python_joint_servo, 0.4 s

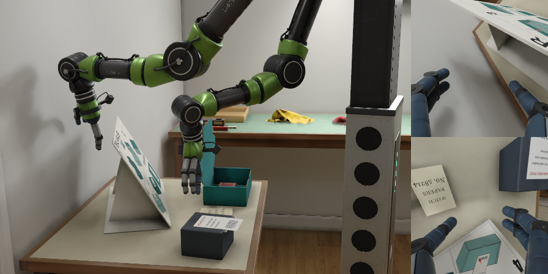R joints -51 17 64 -13 -96 -52, 364 163 104, -14 33 -93, -19 92 35, 74, tips 0 -46 145, 12 45 147, -12 45 147. L joints 6 35 58 10 -103 -37, 710 191 254, 42 -50 -76, -75 29 -60, 97, tips 0 58 146, 12 -57 147, -12 -57 146. Torso joints 833. Base. Camera -281 1402 583, 43 -88 -23, -90 -43 -2
right.servo_j([-0.896, 0.297, 1.122, -0.226, -1.678, -0.909])
right.gripper.move(0.074)
right.move_thumb(0.000, -0.046, 0.145)
right.move_index(0.012, 0.045, 0.147)
right.move_middle(-0.012, 0.045, 0.147)
left.servo_j([0.099, 0.608, 1.013, 0.181, -1.796, -0.644])
left.gripper.move(0.097)
left.move_thumb(0.000, 0.058, 0.146)
left.move_index(0.012, -0.057, 0.147)
left.move_middle(-0.012, -0.057, 0.146)
torso.move(0.833)
base.move(0.000, 0.000, 0.000)

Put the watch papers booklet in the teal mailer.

right.servo_j([-1.031, 0.211, 1.060, -0.523, -1.721, -0.850])
left.servo_j([0.133, 0.638, 0.829, 0.243, -1.773, -0.475])
left.gripper.move(0.098)
